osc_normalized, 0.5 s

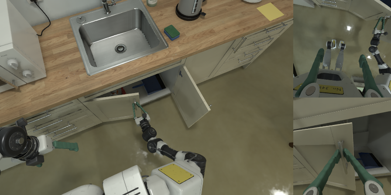R 592 -447 468, 98 1 -21, 1 -100 0, 9. L 361 -69 928, -8 0 -100, 0 -100 0, 124. Camera 202 -369 1571, 34 -15 -93, -40 -92 0

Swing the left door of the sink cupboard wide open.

[-0.598, 0.354, 0.007, 0.001, -0.039, -0.093, 1.00, 0.000, -0.001, 0.000, 0.000, 0.000, 0.000, -1.00]
